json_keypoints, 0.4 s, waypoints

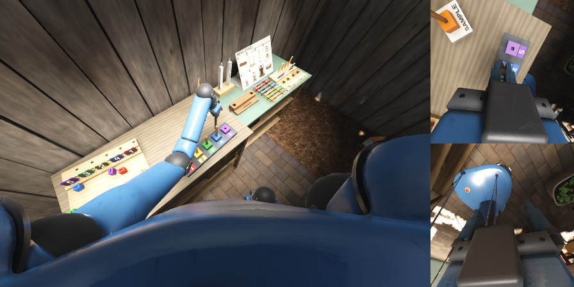R 150 -205 856, 1 0 -100, 0 -100 0, 94. L 626 -87 1005, 23 -24 -94, -72 -70 0, 11. Base. Camera 94 -9 1648, 47 -7 -88, -14 -99 0
{"right": {"points": [149.2, -204.6, 975.7, 149.9, -147.6, 855.7, 149.7, -261.6, 855.7]}, "left": {"points": [598.6, -58.6, 1118.6, 614.7, -98.1, 1005.3, 636.9, -76.3, 1005.2]}, "base": [0.0, 0.0, 0.000]}

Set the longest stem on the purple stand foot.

{"left": {"points": [606.0, -117.3, 1108.8, 622.0, -155.7, 995.8, 638.0, -143.5, 995.8]}}
